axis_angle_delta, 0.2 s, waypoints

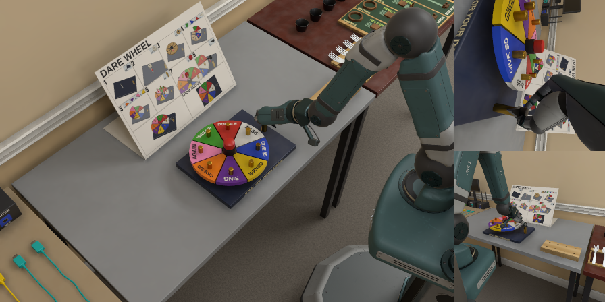R 542 -96 94, 42 -58 -70, 84 55 5, 8, tips 15 30 124, 15 62 125, 7 45 63. Base. Camera 158 861 1224, 29 -55 -78, -88 -47 -1

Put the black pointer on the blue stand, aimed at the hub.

position: 0.1 0.1 -0.2; rotation: 0.72 0.17 0.67 0.1; gripper: 0.0; thumb: 0.1 2.0 -0.7; index: 0.3 -2.0 -0.8; middle: 0.0 0.0 0.0
